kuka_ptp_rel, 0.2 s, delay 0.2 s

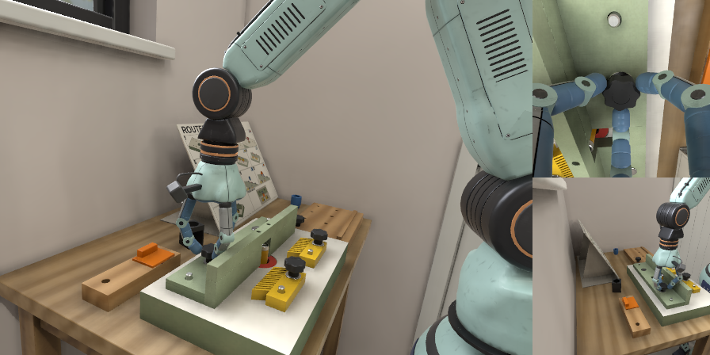R joints -5 9 117 -1 42 46, 389 33 64, 0 1 -100, 76 -65 0, 31, tips 0 -24 146, 21 12 147, -20 11 146. Torso joints 171. Base. Camera 167 481 312, 29 -93 -23, -94 -32 10

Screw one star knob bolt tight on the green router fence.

PTP_REL {A1 -0.05, A2 0.01, A3 0.01, A4 -0.05, A5 -0.02, A6 10.34}
GRIP(14.1)
SET_thumb({thumb_x 0.0, thumb_y 0.9, thumb_z -0.6})
SET_index({index_x -1.3, index_y -0.7, index_z -1.1})
SET_middle({middle_x 0.9, middle_y -0.2, middle_z -1.2})
